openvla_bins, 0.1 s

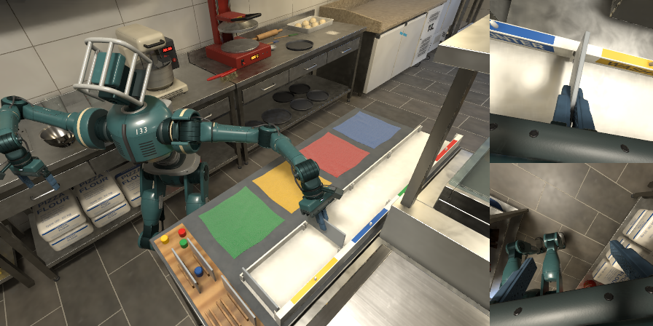R -792 89 1065, 9 75 65, -98 -5 19, 110. L 264 207 903, 35 88 32, -77 47 -43, 5. Base. Camera 876, -9 -75 -65

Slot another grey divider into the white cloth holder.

128 128 128 128 128 128 255 128 129 130 128 128 128 1 128 128 128
